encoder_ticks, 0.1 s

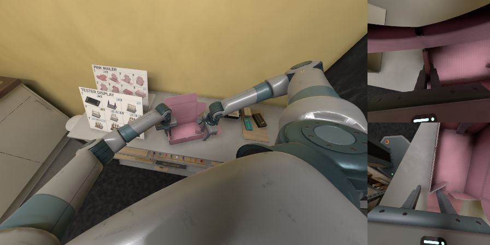R joints 66 63 -113 122 54 -52 -5, 389 -309 920, 3 14 -99, 97 -23 0, 52. L joints 50 0 -83 76 50 -86 62, 517 -109 885, 0 0 -100, -21 -98 0, 9. Torso joints 941. Base. Head -26 57. Camera 113 -33 1656, 49 -23 -84, -44 -90 0
2801,2763,757,3441,2661,1451,1986,52,2616,2050,1109,2908,2613,1069,2750,9,941,0,0,2048,1754,2700

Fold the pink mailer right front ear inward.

2792,2745,771,3437,2662,1475,1995,42,2610,2045,1102,2884,2608,1079,2743,6,940,0,0,2048,1754,2700
